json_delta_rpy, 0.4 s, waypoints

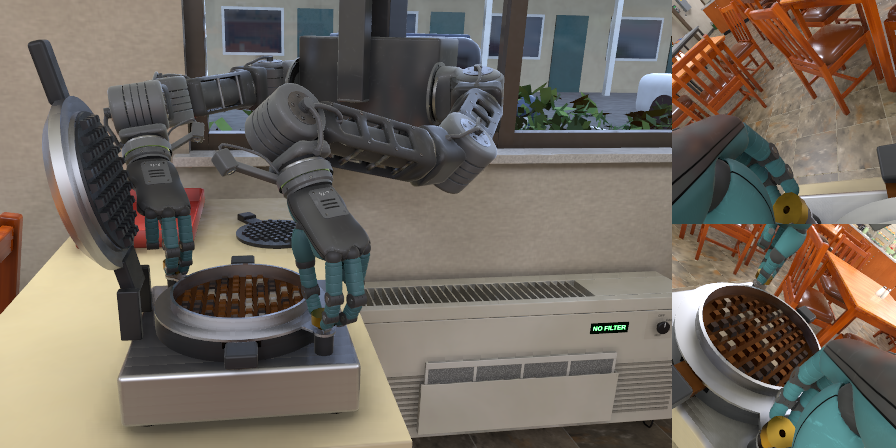R 696 15 968, 0 0 -100, 60 80 0, 22, tips 16 27 124, 24 64 125, 5 63 125, -10 42 56. L 740 271 970, 0 0 -100, -44 -90 0, 21, tips 14 -28 124, 24 -64 125, 6 -64 124, -10 -42 57. Base. Camera 1285 556 1261, -85 -43 -29, -45 89 2

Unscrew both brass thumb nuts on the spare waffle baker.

{"right": {"position": {"x": -0.1, "y": 0.8, "z": -0.1}, "rotation": {"roll": -0.1, "pitch": -0.1, "yaw": 3.3}, "grip": 0.07, "thumb": {"thumb_x": 0.3, "thumb_y": 19.7, "thumb_z": -6.0}, "index": {"index_x": -2.0, "index_y": -12.0, "index_z": -4.0}, "middle": {"middle_x": 0.1, "middle_y": -9.4, "middle_z": -3.8}, "ring": {"ring_x": 0.0, "ring_y": 1.9, "ring_z": -0.7}}, "left": {"position": {"x": -0.7, "y": 1.1, "z": -1.0}, "rotation": {"roll": 0.2, "pitch": 0.3, "yaw": 1.9}, "grip": 0.07, "thumb": {"thumb_x": 3.8, "thumb_y": -22.3, "thumb_z": -7.2}, "index": {"index_x": -2.1, "index_y": 10.9, "index_z": -3.2}, "middle": {"middle_x": -0.4, "middle_y": 9.8, "middle_z": -3.7}, "ring": {"ring_x": -1.0, "ring_y": -0.9, "ring_z": -0.9}}}
